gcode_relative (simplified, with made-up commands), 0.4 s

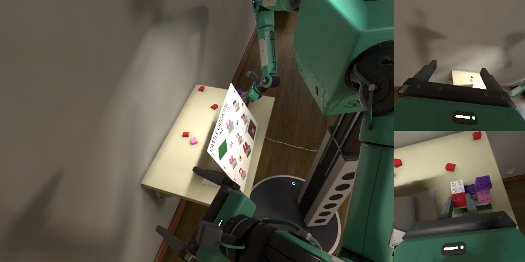R 246 -424 82, 59 -28 -76, -44 -90 0, 31. L 537 420 636, 65 -68 -34, -61 -73 30, 110. Base. Camera 491 637 1065, 1 -66 -75, -99 7 -8

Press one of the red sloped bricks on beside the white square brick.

T1 G91 G1 X0.0 Y-0.2 Z-0.4 A0.0 B0.0 C0.0 S45.8
